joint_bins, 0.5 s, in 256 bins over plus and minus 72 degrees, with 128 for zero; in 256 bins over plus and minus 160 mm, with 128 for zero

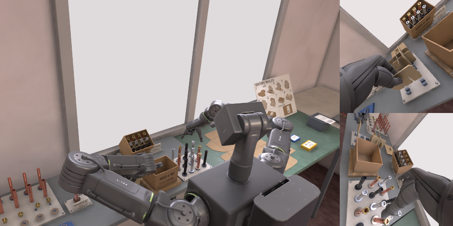R joints 91 68 -85 104 98 -59 -10, 526 -259 171, 0 0 -100, 71 70 0, 60, tips 13 -11 103, 13 88 104, 5 37 62, -9 34 56, -18 33 50. L joints 114 40 -122 132 50 -73 107, 467 123 114, 8 1 -100, -99 -9 -8, 0, tips 13 -33 105, 14 -44 106, 6 -37 57, -8 -33 51, -18 -33 46. Torso joints 651. Base. Camera -349 621 952, 68 -57 -46, -61 -79 8

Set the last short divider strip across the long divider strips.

128 128 128 128 128 128 128 190 128 128 128 128 128 128 128 128 128 128 128 128 128 128 128 140 136 127 123 140 147 97 0 128 128 128 128 128 128 128 128 127 127 127 127 128 128 127 127 128 128 128
